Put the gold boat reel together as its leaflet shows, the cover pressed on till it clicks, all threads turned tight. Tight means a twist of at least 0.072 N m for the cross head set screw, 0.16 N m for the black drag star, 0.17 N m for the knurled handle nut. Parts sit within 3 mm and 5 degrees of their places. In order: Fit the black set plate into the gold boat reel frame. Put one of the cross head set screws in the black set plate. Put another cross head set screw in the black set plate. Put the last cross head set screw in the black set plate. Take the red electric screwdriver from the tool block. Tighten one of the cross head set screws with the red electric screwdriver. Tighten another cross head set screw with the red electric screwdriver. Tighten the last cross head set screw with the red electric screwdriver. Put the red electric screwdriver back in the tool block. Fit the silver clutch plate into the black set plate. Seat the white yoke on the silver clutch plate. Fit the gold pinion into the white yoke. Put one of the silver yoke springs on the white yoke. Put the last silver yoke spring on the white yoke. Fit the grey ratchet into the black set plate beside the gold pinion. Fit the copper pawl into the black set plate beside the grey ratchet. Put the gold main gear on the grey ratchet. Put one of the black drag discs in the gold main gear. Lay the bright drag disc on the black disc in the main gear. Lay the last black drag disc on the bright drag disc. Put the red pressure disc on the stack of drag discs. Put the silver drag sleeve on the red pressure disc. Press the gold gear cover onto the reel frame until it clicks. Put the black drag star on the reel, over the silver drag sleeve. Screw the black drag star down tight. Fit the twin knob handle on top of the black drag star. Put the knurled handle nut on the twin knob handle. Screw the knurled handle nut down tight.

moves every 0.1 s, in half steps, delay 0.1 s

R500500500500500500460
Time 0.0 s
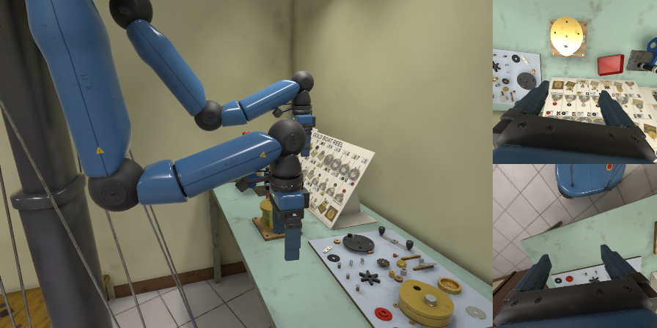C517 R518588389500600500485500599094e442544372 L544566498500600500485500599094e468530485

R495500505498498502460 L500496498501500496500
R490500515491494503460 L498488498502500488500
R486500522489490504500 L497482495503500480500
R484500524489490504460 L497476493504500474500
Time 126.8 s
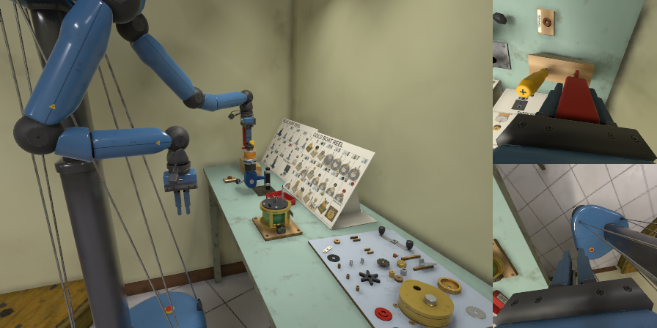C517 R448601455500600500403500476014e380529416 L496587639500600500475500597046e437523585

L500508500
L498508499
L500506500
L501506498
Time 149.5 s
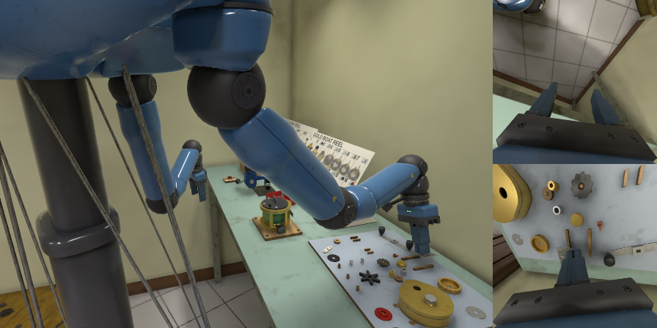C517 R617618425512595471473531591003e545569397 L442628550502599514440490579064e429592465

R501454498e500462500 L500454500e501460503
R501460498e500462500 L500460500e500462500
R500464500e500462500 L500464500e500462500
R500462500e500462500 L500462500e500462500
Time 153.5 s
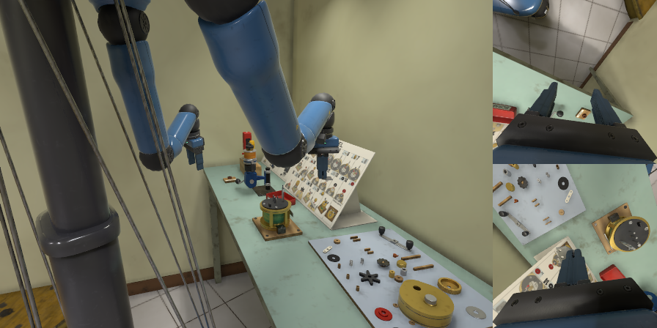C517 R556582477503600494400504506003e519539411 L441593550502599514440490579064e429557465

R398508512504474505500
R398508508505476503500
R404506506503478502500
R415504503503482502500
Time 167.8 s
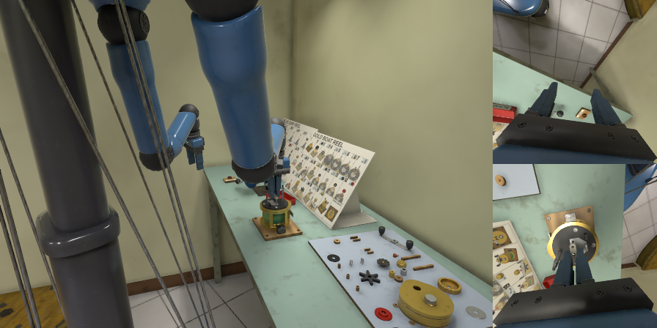C517 R520601484500600500404500472011e503546406 L441593550502599514440490579064e429557465

R497502501
hold
R498502499
hold
R500502500
hold
R502500501
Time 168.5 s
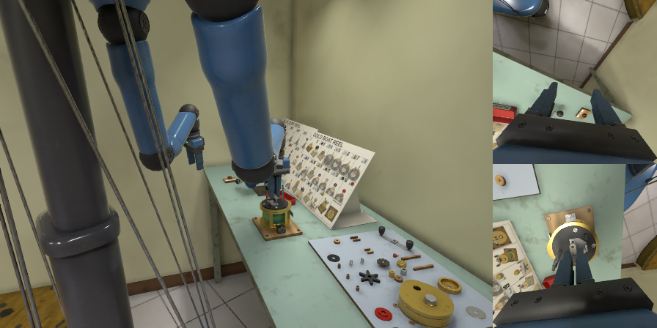C517 R520601484500600500404500472011e503546406 L441593550502599514440490579064e429557465

hold
R501498503
R498498503
R496498502
hold
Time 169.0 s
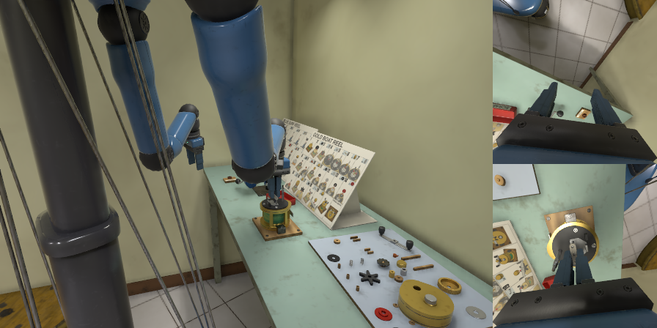C517 R520601484500600500404500472011e503546406 L441593550502599514440490579064e429557465

R497500501
R498500499
hold
R499500497
R500504500
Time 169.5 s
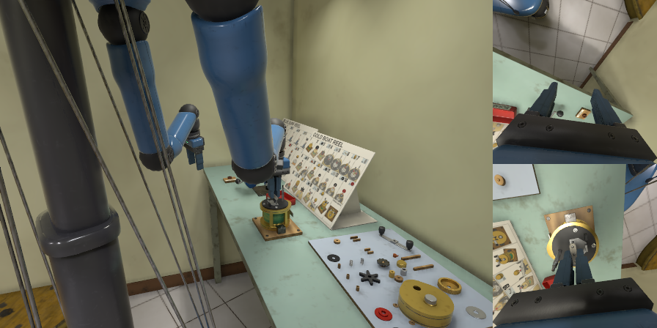C517 R520601484500600500404500472011e503546406 L441593550502599514440490579064e429557465

R499508502500500500500
R499508502
R499508502
R499510502
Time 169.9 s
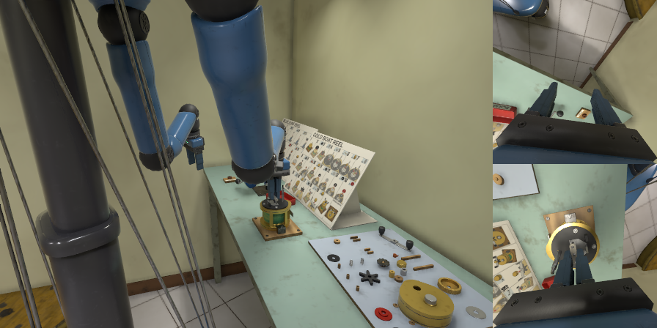C517 R520603484500600500404500472011e503546406 L441593550502599514440490579064e429557465

R499510502
R499510502
R499510502
R499510502
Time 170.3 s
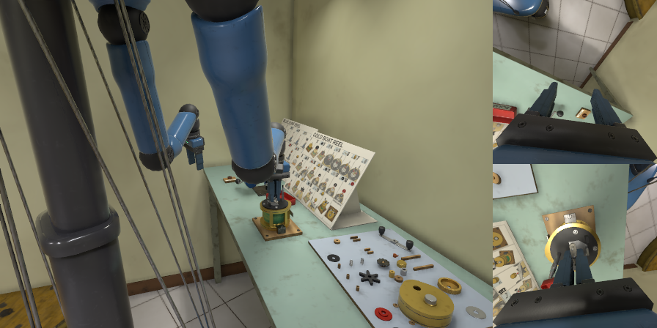C517 R520605484500600500404500472011e503546406 L441593550502599514440490579064e429557465

R500508500
R499506502
hold
R500500500
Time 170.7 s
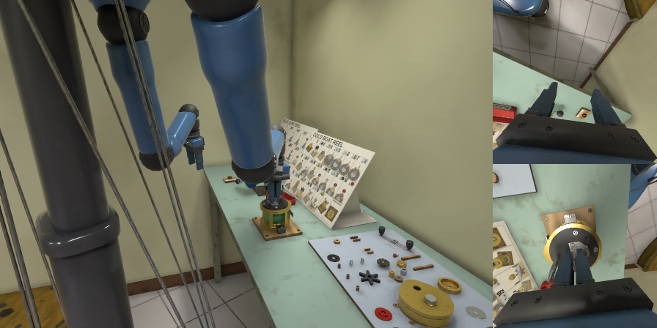C517 R520606484500600500404500472011e503546406 L441593550502599515440490579064e429557465

hold
hold
hold
hold
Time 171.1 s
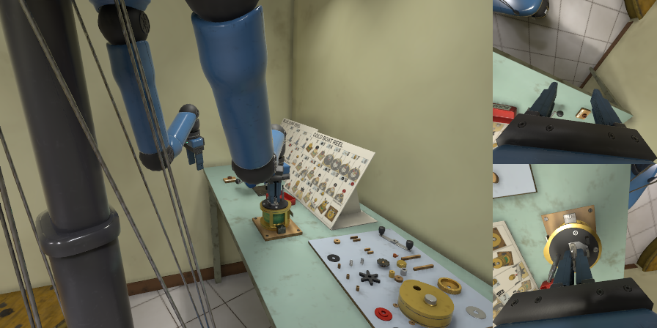C517 R520606484500600500404500472011e503546406 L441593550502599514440490579064e429557465

hold
R499500502500500500505
hold
hold
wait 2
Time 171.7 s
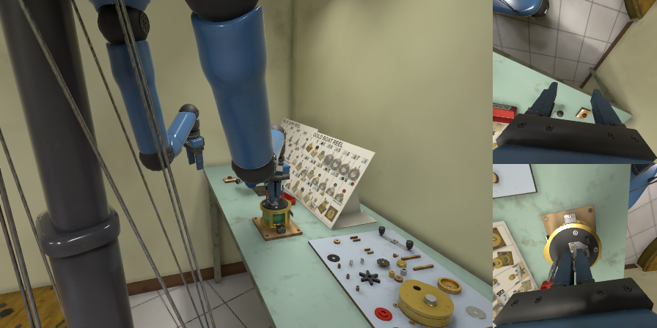C517 R520606484500600500404500472016e503546406 L441593550502599514440490579064e429557465

R500488500
R501466498
R501448498
R500438500
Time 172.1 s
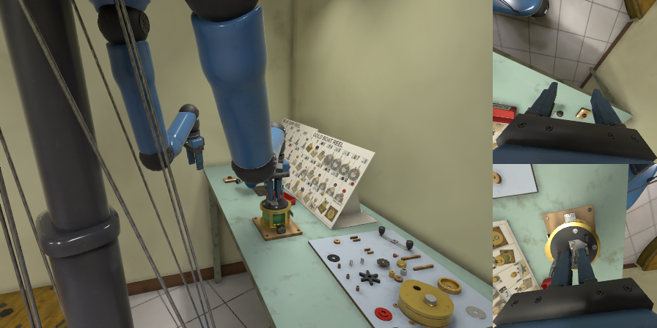C517 R520602484500600500404500472016e503546406 L441593550502599514440490579064e429557465

R502438497
R507446492500500500518
R517466482
R529488471
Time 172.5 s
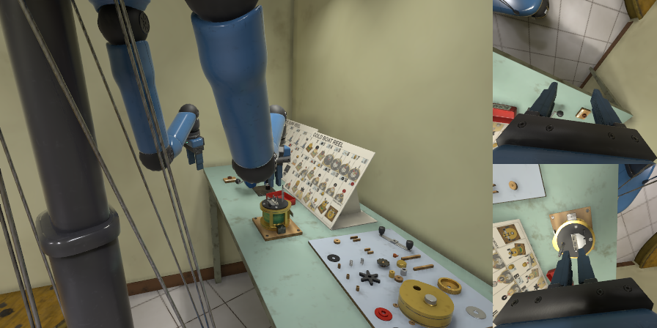C517 R521589483500600501404500472016e503546406 L441593550502599514440490579064e429557465

R542504455
R553512445
R562518437500498500500
R568522431
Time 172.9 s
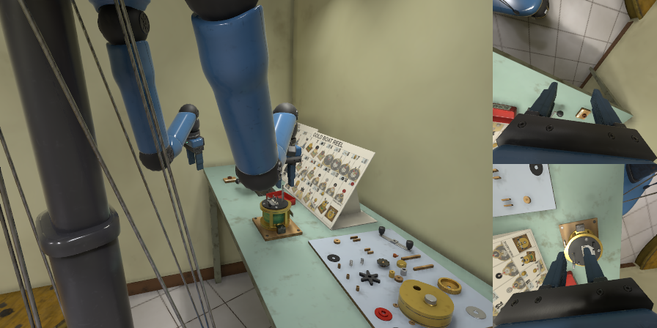C517 R530589474500600500404500472034e506549400 L441593550502599514440490579064e429557465

R569526429
R568530428498498499500
R568530428
R569530429
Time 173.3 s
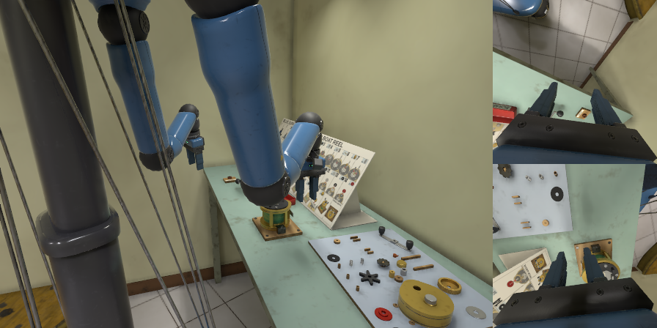C517 R545595458500600500405500470034e508553389 L441593550502599514440490579064e429557465

R569528429
R569528429
R569530429
R569530429498498499500
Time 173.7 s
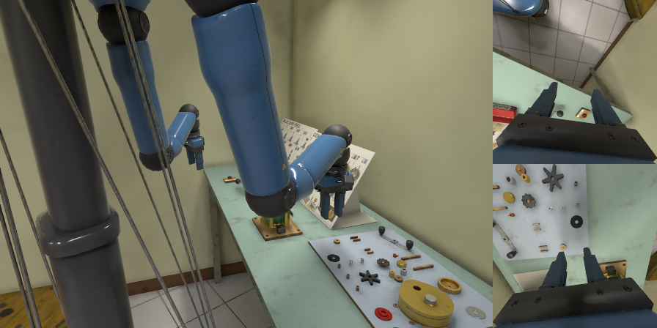C517 R561602442500600500405500470034e510555381 L441593550502599514440490579064e429557465

R569528429
R569528429
R566528432
R561526439
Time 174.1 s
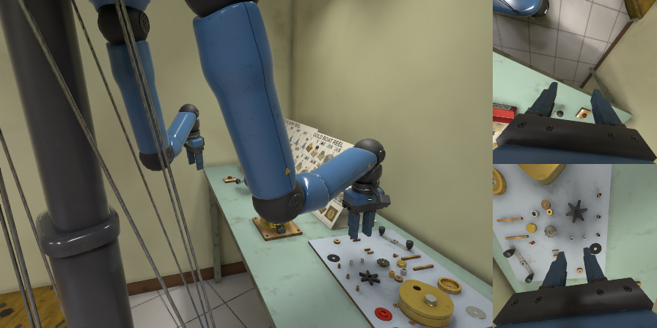C517 R578609425500600500405500469034e515555376 L441593550502599514440490579064e429557465

R554522448501498498500
R542520455
R530520469
R517522482
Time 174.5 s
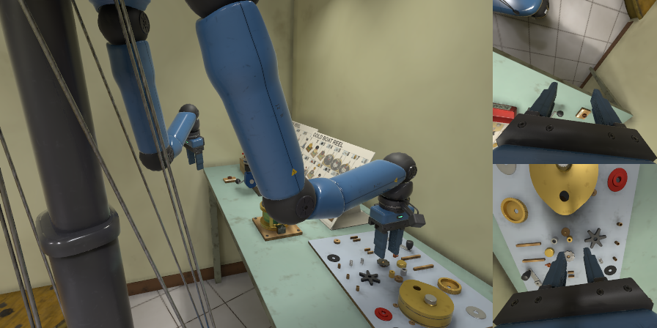C517 R588614414500600501405500468034e519554375 L441593550502599514440490579064e429557465

R507516492
R501506498
R500500500
R500500500
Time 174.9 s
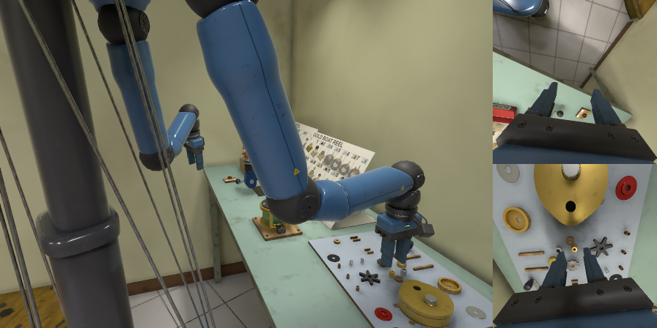C517 R591617412500600500405500468034e520554374 L441593550502599514440490579064e429557465

hold
hold
R500498500500500500486
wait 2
R500500500
hold
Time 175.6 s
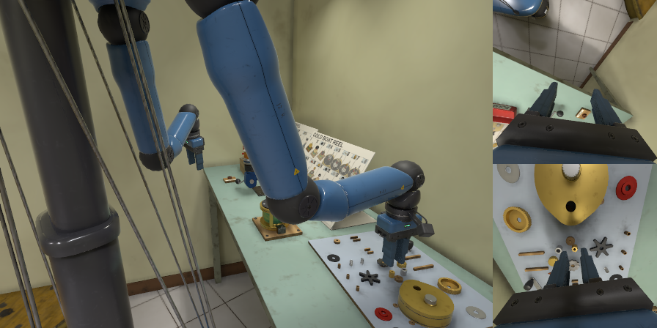C517 R591617412500600500405500468020e520554375 L441593550502599514440490579064e429557465

hold
R500502500
R500512500
R501522498
R501526498
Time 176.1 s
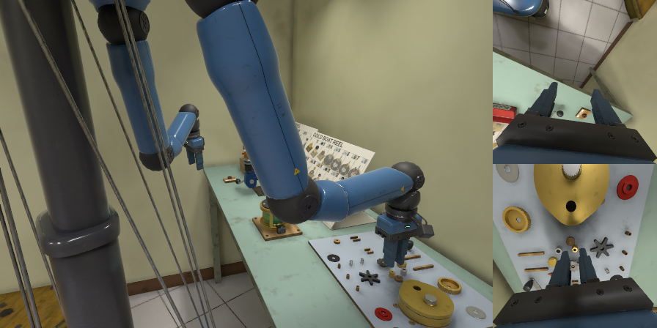C517 R591619412500600500405500468020e520554375 L441593550502599514440490579064e429557465

R500526500
R500524500
R498520499
R498510499
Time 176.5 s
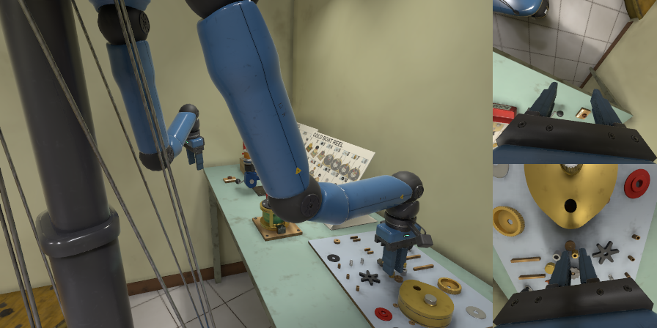C517 R591624412500600500405500468020e521553375 L441593550502599514440490579064e429557465

hold
R500500500500500500488
hold
hold
hold
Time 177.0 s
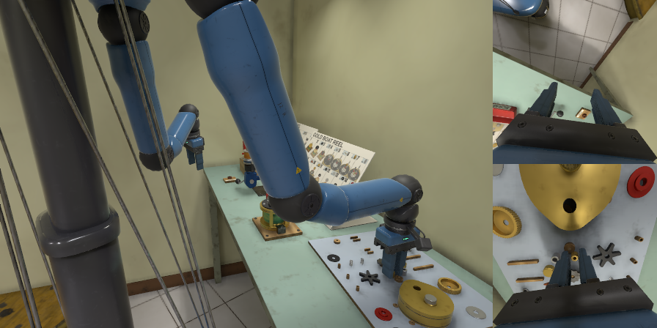C517 R591626412500600500405500468020e521553375 L441593550502599514440490579064e429557465

hold
hold
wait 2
R499478502
R494460506
